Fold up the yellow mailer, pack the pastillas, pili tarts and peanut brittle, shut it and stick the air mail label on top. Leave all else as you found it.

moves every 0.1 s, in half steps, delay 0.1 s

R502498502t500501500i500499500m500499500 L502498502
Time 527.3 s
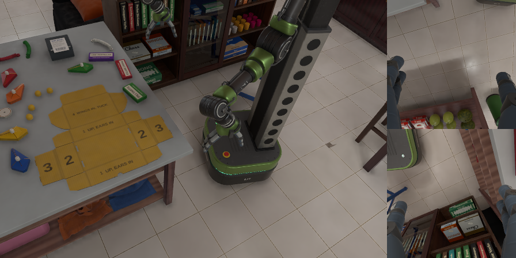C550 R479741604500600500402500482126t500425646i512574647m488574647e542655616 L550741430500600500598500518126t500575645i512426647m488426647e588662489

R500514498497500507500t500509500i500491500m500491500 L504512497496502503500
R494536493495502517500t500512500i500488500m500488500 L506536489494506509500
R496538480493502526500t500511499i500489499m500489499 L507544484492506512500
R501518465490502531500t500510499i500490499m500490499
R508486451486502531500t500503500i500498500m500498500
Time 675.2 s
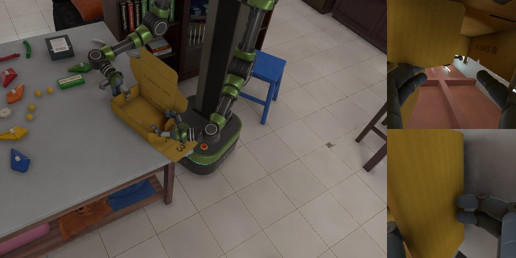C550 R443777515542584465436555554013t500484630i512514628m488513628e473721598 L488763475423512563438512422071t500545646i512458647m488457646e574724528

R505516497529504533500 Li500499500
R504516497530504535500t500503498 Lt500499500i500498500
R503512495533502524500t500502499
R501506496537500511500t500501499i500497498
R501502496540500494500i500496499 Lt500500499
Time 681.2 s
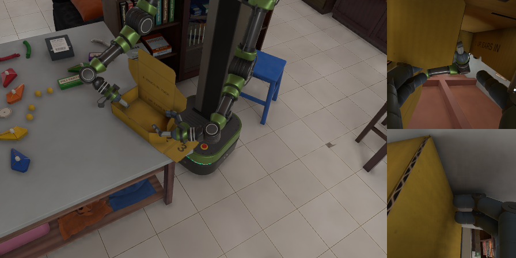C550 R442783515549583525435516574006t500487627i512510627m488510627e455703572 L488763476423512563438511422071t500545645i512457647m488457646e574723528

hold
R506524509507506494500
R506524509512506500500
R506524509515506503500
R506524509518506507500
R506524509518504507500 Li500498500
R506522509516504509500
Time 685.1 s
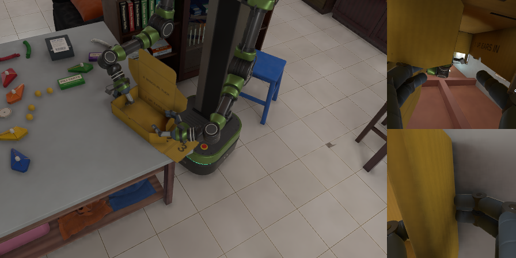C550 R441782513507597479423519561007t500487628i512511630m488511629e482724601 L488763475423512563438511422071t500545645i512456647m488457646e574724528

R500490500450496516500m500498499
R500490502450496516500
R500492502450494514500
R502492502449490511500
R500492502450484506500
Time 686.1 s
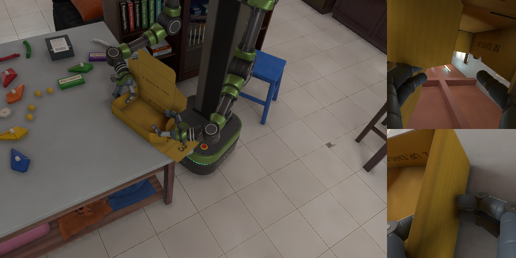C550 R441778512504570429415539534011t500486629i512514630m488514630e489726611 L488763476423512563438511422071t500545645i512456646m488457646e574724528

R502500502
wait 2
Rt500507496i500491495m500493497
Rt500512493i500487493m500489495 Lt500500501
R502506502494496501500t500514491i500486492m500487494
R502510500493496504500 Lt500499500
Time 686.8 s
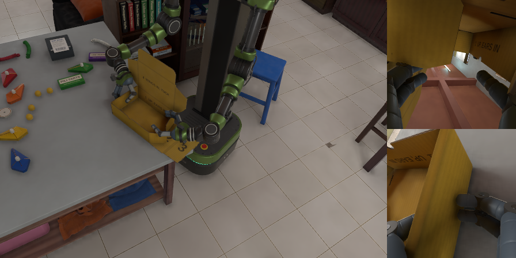C550 R441777512504567426415541532011t500486629i512514630m488514630e489726611 L488763476423512563438511422072t500545646i512456646m488457646e574724528

R504516499489496504500 Li500502501
R504520497489496504500i500486492
hold
Rt500514491i500488495m500488495 Li500502500
hold
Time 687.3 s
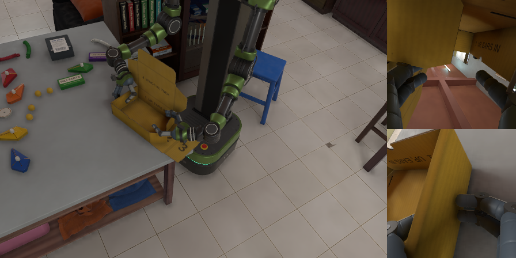C550 R441778512503567426414540532011t500486629i512513630m488514630e489726611 L488763476423512563438511422071t500544646i512456647m488457646e574723528

hold
R504524499487496505500 Lt500501500
R504528499
R504528499485496507500
Li500502499
hold
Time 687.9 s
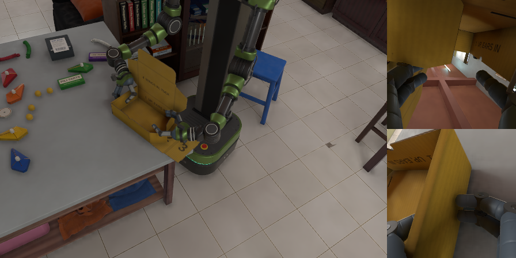C550 R441778512502566425414539532010t500486629i512513629m488514629e489726611 L488763476423512563438511422071t500545646i512456647m488457646e574723528

Lt500501499
R506526499488494502500
hold
hold
hold
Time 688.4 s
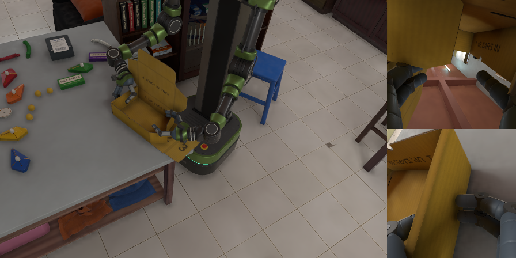C550 R441778512502566425414539532010t500486629i512513629m488513629e489726611 L488763476423512563438511422071t500545645i512457646m488457646e574724528

L491506506502502500500t500495500i500505500m500504500
L482508512502504498500t500494501i500506501m500505501
L475510517504506497500t500494501
L470510521504508497500t500495500m500505500
L466510523i500505500
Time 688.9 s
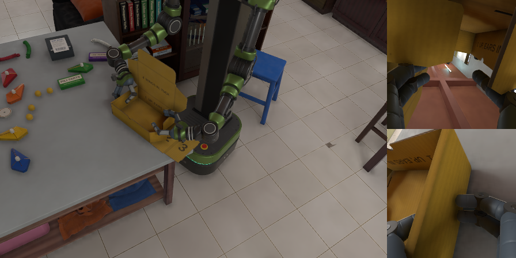C550 R441778512502566425414539532010t500486629i512513629m488513629e489726611 L486763477424512564437512423061t500538646i512459647m488462647e573723528

L464512526t500499500i500505500
L461512528t500497500i500503500m500503500
L463512528t500489498i500508499m500510499
L472512522t500487497i500511498m500512498
L485508515504500499500t500494499i500508499m500506499
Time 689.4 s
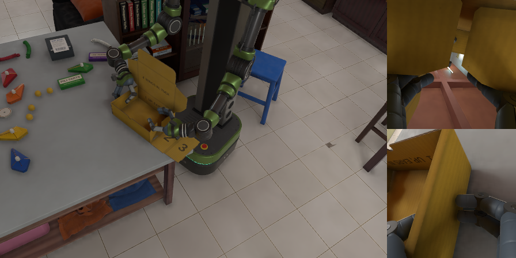C550 R441778512502566425414539532010t500486629i512513629m488513629e489726611 L480764482426513566435512424043t500528644i512467646m488470646e572723528

L495492507500500502500t500502501i500503500m500499500
L502476502497500505500t500506502i500498501m500495501
L505460497495500507500t500506501i500497501m500495501
L507452494494500509500t500506501i500496501m500496501
L507462494493500507500t500507501i500495501m500495501
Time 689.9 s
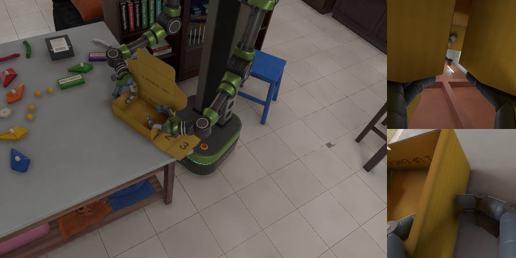C550 R441778512503565424414540531010t500486629i512512629m488513629e489726611 L479760483425513565435509424044t500531645i512470646m488470646e572724530

R506526499 Li500496500m500496500
Lt500503500
hold
Li500499500
hold
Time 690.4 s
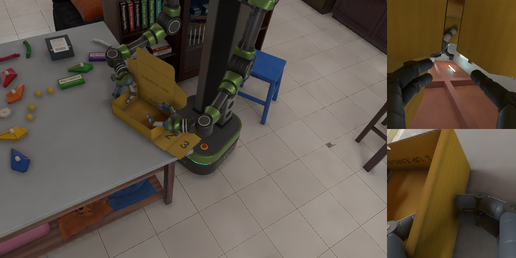C550 R441778512504565424414541530010t500485629i512512629m488512629e488726611 L480756482425512565435505424054t500536645i512465647m488465646e573724532

hold
hold
L498502498
hold
L496502499
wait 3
R504510497500494500500t500511493i500492497m500492497 L534488477488498500500
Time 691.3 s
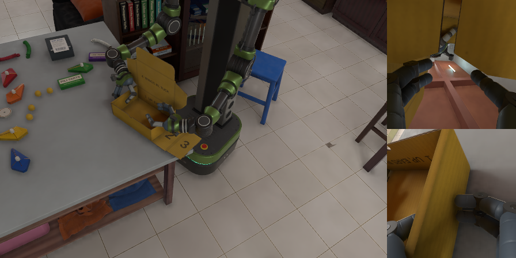C550 R441778512504565424414541530010t500485629i512512629m488512629e488726611 L480756482425512565435505424054t500536645i512465647m488465646e573724531

R504496497509492494500t500504498i500497499m500497499 L568476455476496501500
R501490496520494490500t500499500i500501500m500501500 L599464435465494501500
R499486494528500488500t500498500i500502500m500502500 L608462431460494502500
R497482496537506490500t500497499i500504500m500503500 L596470439458502503500
R496480499541508491500t500496499i500505500m500504499 L576482454457510501500
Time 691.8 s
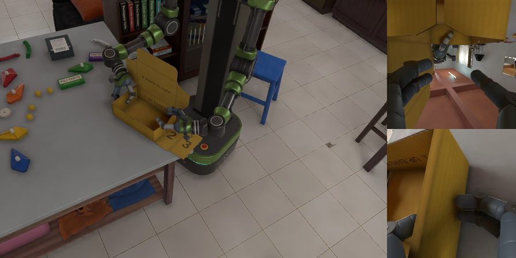C550 R441777511510573432415542533014t500483630i512513629m488514629e486725609 L493752472423523560437491422054t500536645i512465647m488465646e577725533

R496482499546510495500t500489500i500512501m500512501 L550492467459520500500
R496484499548510494500t500482506i500520507m500520507 L534500475461528498500
R496486499548512496500t500477516i500525517m500521516 L522504479461532498500
R494484499546510497500t500475514i500527515m500522514 L519506482460534496500
R496490503538508498500t500477508i500525508m500526509 L519506484460534496500
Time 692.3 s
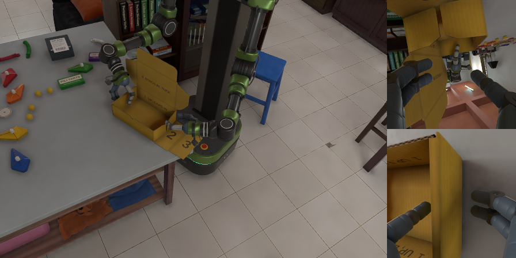C550 R440775511509589456419533550061t500460641i512539642m488537641e483724605 L502751466432539562427472437054t500536645i512465647m488465646e577723527

R495492505531506500500t500474502i500526502m500529503 L517506484458534496500
R496498509523504501500t500479502i500519502m500522502 L517506484459532498500
R496500509519502504500t500487501i500511501 L518508486459534498500
R496500509517502505500t500492500i500507500m500507500 L518510486461534498500
R496502509515502505500t500496499i500504499m500504499 L518510486460534496500
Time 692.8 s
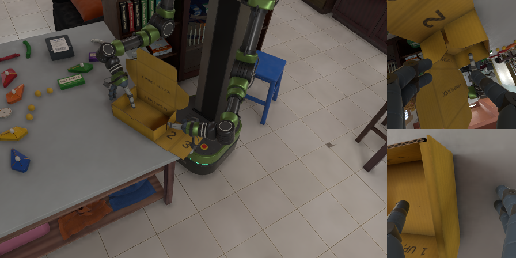C550 R439774512507596475421521558126t500427646i512571648m488571647e480723600 L506754463448559562415460466054t500536645i512465647m488465646e574721517

R496502511515502505500 L515508485460534496500
R496502511515500503500 L516510487460532496500
R496502511515500503500 L516508487461534498500
R496502511515500503500 L516510487461534498500
R498502511515502505500 L518510486459534498500
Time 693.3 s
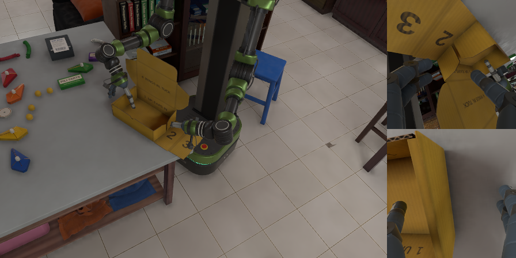C550 R438774514505599484421514560126t500425645i512574647m488574646e480723599 L509756460461574555410457494054t500536645i512465647m488465646e572719514

R498502509515502505500 L518510486458534496500
R498502509517502505500 L518508488458532496500
R496502509517502505500 L518508488460532496500
R498504509517502505500 L516510489460532496500
R497506507515500505500 L516510489460534496500
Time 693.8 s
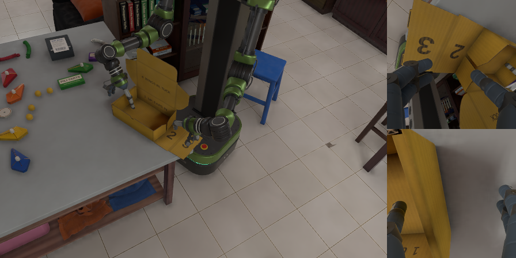C550 R437775516502600494422505562126t500425645i512574647m488574646e479722596 L512758457473587541411461524054t500536645i512465647m488465646e571718512

R497518507511500504500 L516510489461534498500
R497532507507500503500 L518510488461534498500
R499546506505500503500 L518510488461534498500
R501550506 L518510488461532498500
R501538504 L512506491471524498500
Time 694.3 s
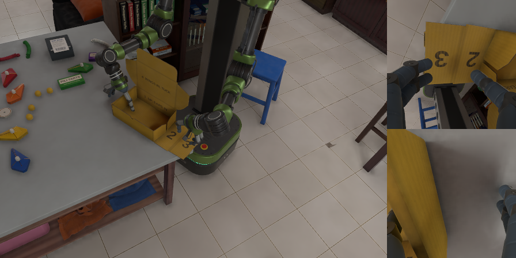C550 R437780517500600501422499562126t500425645i512574647m488574646e478721595 L516761454481596522419473552054t500536645i512465647m488465646e570719513

hold
Rt500503501
R503522504
Rt500504502
hold
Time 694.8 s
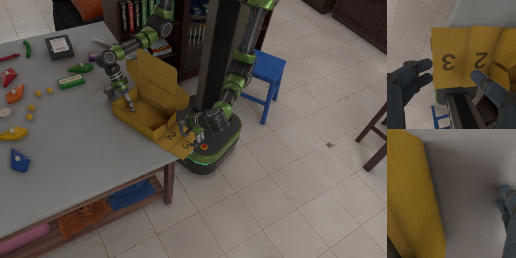C550 R437781517500600499421501562126t500423644i512575646m488575646e477721594 L517761453484598513424479561054t500536645i512465647m488465646e570719515

Rt500504503m500499501
Rt500505503 Lt500506502i500494502m500494502
Lt500518503i500483503m500482503
Ri500498501 Lt500528502i500470501m500474502
Rt500506502 Lt500531498i500470498m500469498
Rm500498501 Lm500478497
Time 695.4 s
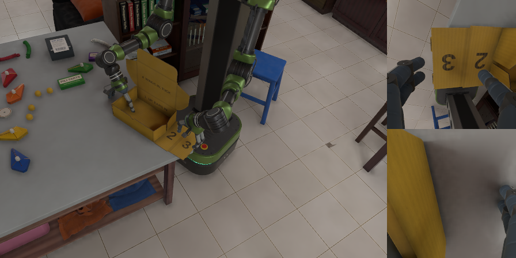C550 R437781517501600499421501562126t500423645i512575646m488575646e477721594 L517761453484598513424479561088t500554649i512448650m488449650e570719515

Li500489497m500487497
Rt500506502 Lt500504499i500495499m500495499
Ri500497501
L500502500t500496500i500505500m500504500
Rt500507503m500497502 L500508498t500488500i500512500m500512500
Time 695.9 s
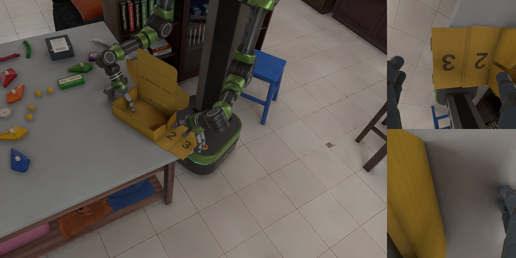C550 R437781517501600499421501562126t500424645i512575646m488575646e477721594 L517761453484598513424479561126t500575646i512426647m488426647e570719515

Ri500496502 L499516496502498502500t500489500i500511500m500511500
Rm500496502 L498522492503498504500t500490499i500510499m500511499
Rm500496501 L498526490503498505500t500489500i500511500m500511500
L498528490503498505500t500489500i500511500m500511500
Rt500508504m500496501 L498528490503496505500t500488500i500512500m500512500
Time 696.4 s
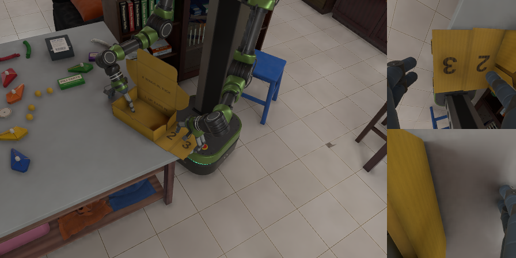C550 R437781517500600499421501562126t500424645i512575646m488575646e477721594 L517765451481597515423476560092t500555646i512447647m488446647e570719513

L498526490503496505500t500489499i500511497m500511498
Ri500496502 L498526490505496505500t500489494i500512492m500512493
L498526490505498505500t500493497i500503501m500503500
Rt500509503i500495501 L498528490505498505500t500488499i500508499m500509499
Rm500496501 L498528490503498505500t500497497i500501499m500501499
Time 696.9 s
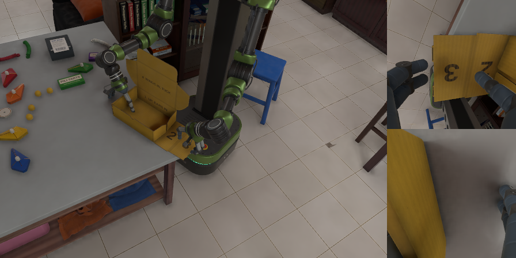C550 R437781517501600499421501562126t500424645i512575647m488575646e477721594 L517770450478596517423472557065t500541642i512459644m488459644e570718512

L496528491503498505500t500491498i500509496m500509497
Ri500495502m500495502 L496532493504498507500t500484495i500513496m500513496
Rt500509504 L496538493504498507500t500502500i500499500m500499500
Rt500510504 L496550499506498507500t500498497i500501499m500501499
L493554504506498507500t500509500i500493500m500493500
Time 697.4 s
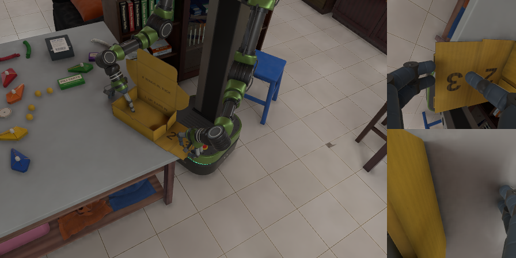C550 R437781517501600499421501562126t500424645i512575646m488575646e477721594 L516776448474594519424467556045t500530639i512468641m488468641e570717509

L484542511506500507500t500498498i500502498m500501498
L475520517503500505500t500508500i500494500m500494499
Rt500510504m500494503 L474492522503500505500t500500499i500499500m500499500
Ri500494503 L473472526503500505500t500506500i500495499m500496499
L470460533i500498498
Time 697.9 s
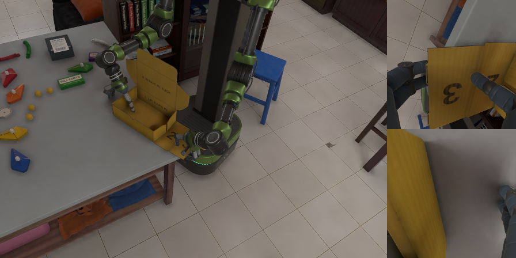C550 R437781517501600499421501562126t500424645i512574646m488575647e477721594 L512781451469593522425462554054t500535638i512464640m488464640e569716508

L464458542503500504500t500504500i500498499
Rm500494502 L458462554i500499499m500501499
Rt500511504 L451462561500500500500
Ri500494502m500493502 L448458566497500495500
L446450566494500491500
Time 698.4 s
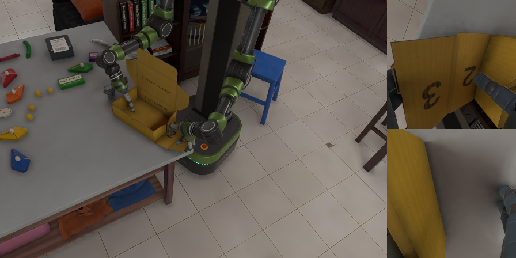C550 R437781517500600499421501562126t500424645i512574647m488574647e477721594 L506774459468592523425461554061t500539638i512460638m488462639e569719515

L447444568491500486500i500501500
L443440571489500484500i500503500
Rm500495502 L438442574488500482500i500505500m500504499
L434446575486500480500i500505500
Ri500495501 L428458576483500477500i500505501m500504500
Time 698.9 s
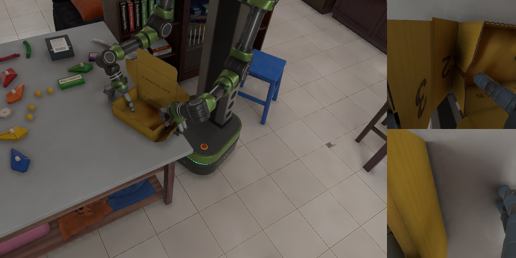C550 R437781517501600499421501562126t500426646i512574647m488573647e477721594 L496763471477596517422472556062t500539638i512460638m488461639e568722524

Rt500509503 L427470572481500475500m500503500
L444482555486500480500i500503500
L466490534
hold
Rt500509504i500497502
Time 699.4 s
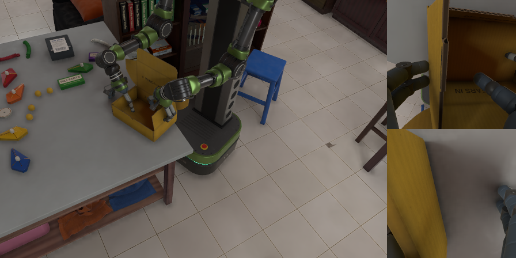C550 R437781517500600499421501562126t500425645i512573647m488573647e477721594 L485758482490599507420488558059t500539638i512463639m488463639e564722528

Rm500496501
hold
Ri500497501 Lm500501500
Rm500497501 L495502505i500502500
Rt500508503i500498501 L492502510
Ri500498501 L486504513
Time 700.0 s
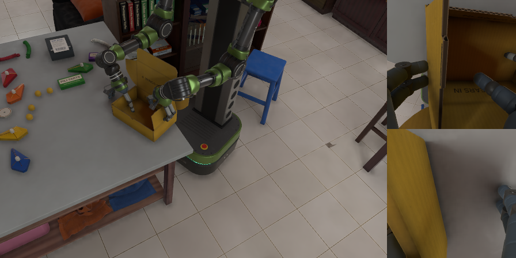C550 R437781517501600499421501562126t500425646i512573647m488573647e477721594 L485758482490599507420488558060t500539638i512462639m488462639e563722528

Rm500498501 L487506515i500502499
L488506513i500503499
L497504505500498502500
Ri500498500 L525488485506496509500i500506500m500505500
Rt500507502 L558472464511494516500i500507500m500506500
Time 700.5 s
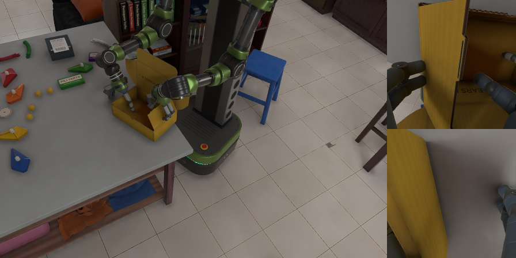C550 R437781517501600499421501562126t500426646i512573647m488573647e477721594 L483758484490599507420488558063t500539638i512459639m488459639e563722529

Rm500498501 L586462443517488525500i500507499
L604462431521484530500t500496495i500502500m500502500
Rt500507503i500499501 L612472428521480534500t500488492i500499500m500499500
L616482427519478535500i500497501
L617492425519478535500t500490496i500498500
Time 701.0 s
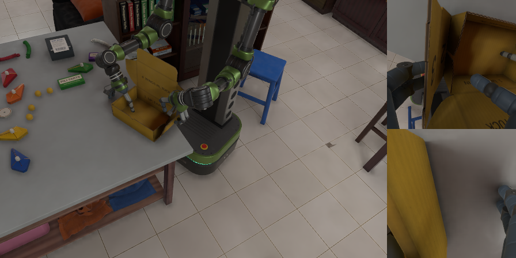C550 R437781517500600499421501562126t500425645i512573647m488573647e477721594 L500752473472595516419468549051t500531632i512464639m488463639e570723528

Rm500499501 L617498423517480533500t500492498m500499500
Rt500507503 L617504423517480533500t500493500
Ri500499500 L611506426515482532500t500496498i500505498m500505498
L583504446511486524500t500497500i500503496m500503496
Lt500495500i500510492m500510492
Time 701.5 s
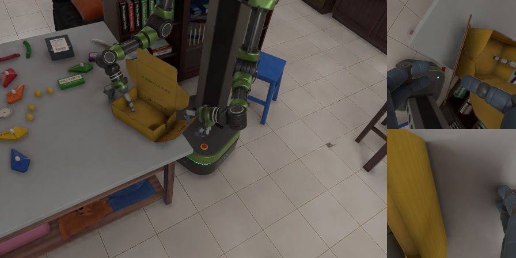C550 R437781517500600499421501562126t500425646i512573647m488573647e477721594 L521752459449583521423445533039t500521629i512465637m488465638e578723526

Ri500500501m500499500 L520500488i500510494m500510494
Rt500506503 Li500509496m500509496
Lt500498500i500510499m500510499
Ri500499500 Lt500497499i500502499m500502499
Lt500490495i500506497m500506497
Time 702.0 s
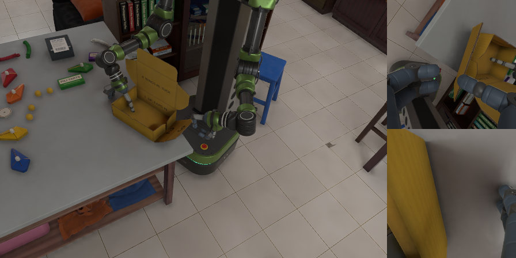C550 R437781517501600499421501562126t500425646i512574647m488573647e477721594 L525752456445581522425441530020t500515629i512479630m488479631e580723524

Rt500506502 Lt500500501i500505500m500505500
Rm500500501 Lt500503502i500504501m500504501
L498504500i500503501m500503501
L492536500504500507500t500499499i500501500
Rm500499500 L485578499508500517500t500501500i500503500m500503500
